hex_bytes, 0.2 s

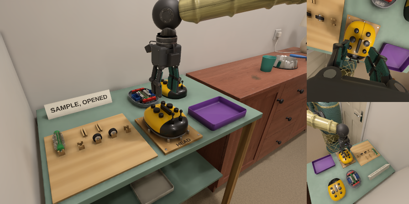R 37 273 578, -1 100 0, 86 1 51, 55. Camera 1244, 0 49 87, 100 1 0

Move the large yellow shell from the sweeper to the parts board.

7D7815975800800800CA0
